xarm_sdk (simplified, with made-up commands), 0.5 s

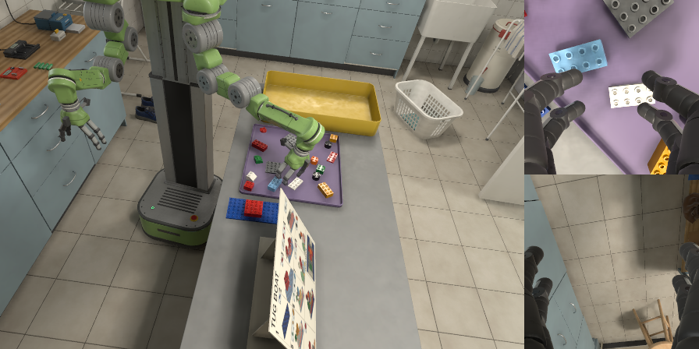R 427 -166 107, 0 0 -100, 0 100 0, 126, tips 18 -74 147, 18 74 147, -18 74 147, -18 -74 147. L 320 625 63, -10 -16 -98, -85 53 0, 56, tips 18 36 147, 18 -36 146, -18 -36 147, -18 36 146. Base. Camera 1300 673 1044, -69 -11 -71, -24 97 8
right.set_servo_cartesian([427.3, -166.3, 107.2, -180.0, -0.1, -180.0])
right.set_gripper_position(850)
right.move_thumb(18.4, -73.8, 146.7)
right.move_index(18.4, 73.6, 146.7)
right.move_middle(-18.4, 73.6, 146.7)
right.move_ring(-18.4, -73.6, 146.7)
left.set_servo_cartesian([319.8, 624.6, 62.5, -179.7, -11.0, -122.1])
left.set_gripper_position(379)
left.move_thumb(18.4, 36.4, 146.8)
left.move_index(18.4, -35.9, 146.2)
left.move_middle(-18.4, -36.0, 146.6)
left.move_ring(-18.4, 36.2, 146.2)
base.move(0.0, 0.0, 0.0)

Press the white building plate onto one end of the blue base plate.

right.set_servo_cartesian([427.6, -166.3, 107.0, -180.0, -0.1, -180.0])
left.set_servo_cartesian([296.5, 639.0, 49.9, -179.6, -11.0, -115.0])
left.set_gripper_position(382)
left.move_thumb(18.4, 36.5, 146.9)
left.move_index(18.4, -36.3, 146.3)
left.move_middle(-18.4, -36.4, 146.6)
left.move_ring(-18.4, 36.6, 146.3)
base.move(0.2, 0.1, 0.0)
